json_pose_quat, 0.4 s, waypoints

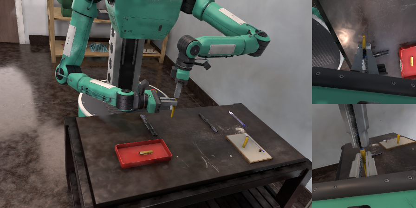R 472 38 112, 16 99 0, 99 -16 -1, 9. L 473 45 152, -1 -1 -100, 89 -46 0, 7. Base. Camera 1274 -465 641, -76 40 -51, 37 91 17
{"right": {"position": [0.472, 0.038, 0.112], "rotation": [0.459, -0.542, -0.456, -0.536], "gripper": 0.009}, "left": {"position": [0.473, 0.045, 0.152], "rotation": [0.002, 0.854, 0.520, -0.006], "gripper": 0.007}, "base": [0.000, 0.000, 0.000]}

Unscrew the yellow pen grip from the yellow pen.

{"right": {"gripper": 0.000}, "left": {"position": [0.472, 0.045, 0.152], "rotation": [-0.001, 0.556, 0.831, -0.007], "gripper": 0.000}}
